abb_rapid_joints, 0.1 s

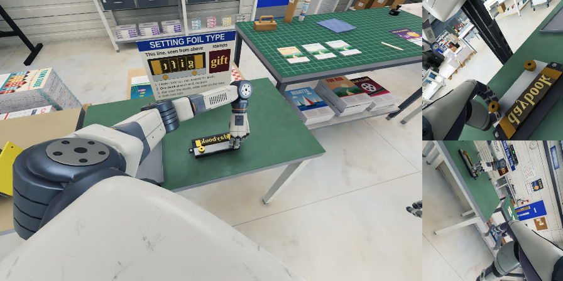R joints -5 55 15 124 74 -67 -47, 469 -340 209, 41 -12 -91, 48 87 10, 96, tips 15 -12 123, 21 106 124, 4 106 125, -13 107 122, -28 104 102. L joints 51 32 -54 65 88 -106 -118, 514 230 47, 0 0 -100, 81 58 -1, 17, tips 18 -33 124, 24 -66 126, 5 -64 125, -10 -43 56, -22 -42 51. Torso joints 797. Base. Head 37 54. Camera 109 43 649, 47 36 -81, 60 -80 0
T_ROB_R: MoveAbsJ [-5.4,54.9,15.1,123.8,74.4,-67.4,-46.8], vmax, fine, tool0;
T_ROB_R: g_MoveTo 96.0;
T_ROB_R: Set_thumb [15.0,-12.1,123.1];
T_ROB_R: Set_index [21.1,105.7,124.2];
T_ROB_R: Set_middle [4.0,106.3,125.3];
T_ROB_R: Set_ring [-12.5,106.7,121.6];
T_ROB_R: Set_little [-28.1,104.4,102.2];
T_ROB_L: MoveAbsJ [51.0,31.8,-53.5,64.6,88.1,-105.7,-117.5], vmax, fine, tool0;
T_ROB_L: g_MoveTo 16.8;
T_ROB_L: Set_thumb [17.6,-33.0,124.0];
T_ROB_L: Set_index [24.4,-65.7,125.6];
T_ROB_L: Set_middle [4.7,-63.9,124.9];
T_ROB_L: Set_ring [-9.8,-43.1,56.1];
T_ROB_L: Set_little [-21.7,-41.9,50.8];
Set_torso [797.0];
Set_base [0.0,0.0,0.0];
Set_head [37.0,53.8];

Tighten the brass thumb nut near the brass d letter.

T_ROB_R: MoveAbsJ [-5.5,54.9,15.1,124.0,74.4,-67.5,-46.7], vmax, fine, tool0;
T_ROB_R: Set_thumb [14.9,-12.0,123.1];
T_ROB_R: Set_index [21.1,105.6,124.2];
T_ROB_L: MoveAbsJ [50.7,32.2,-53.2,65.2,88.2,-105.6,-117.0], vmax, fine, tool0;
T_ROB_L: g_MoveTo 1.8;
T_ROB_L: Set_thumb [12.6,-56.0,115.0];
T_ROB_L: Set_index [21.4,-49.7,120.6];
T_ROB_L: Set_middle [5.7,-51.9,119.9];
T_ROB_L: Set_ring [-9.9,-43.3,56.0];
T_ROB_L: Set_little [-21.3,-41.9,50.7];
Set_base [-0.1,0.0,0.0];
Set_head [37.1,53.6];
